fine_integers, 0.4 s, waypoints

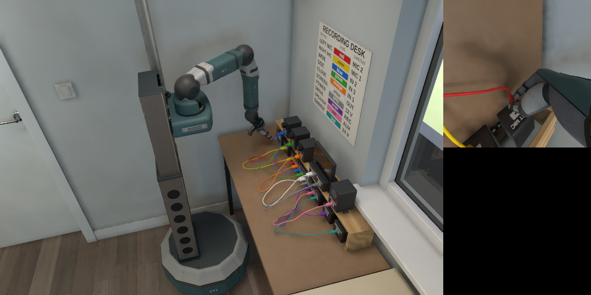R 512 193 47, 64 -35 -68, -1 89 -46, 0, tips 15 37 124, 16 59 125, 6 45 63. Base. Camera -13 -1339 1219, 12 79 -60, 97 -21 -9
51217,19312,4664,-2242,23882,-5778,0,1514,3709,12366,1595,5888,12480,609,4530,6290,0,0,0

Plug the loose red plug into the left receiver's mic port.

51326,19282,4640,-2251,23903,-5805,0,1633,4278,12216,1627,5389,12383,598,4546,6301,2,0,5
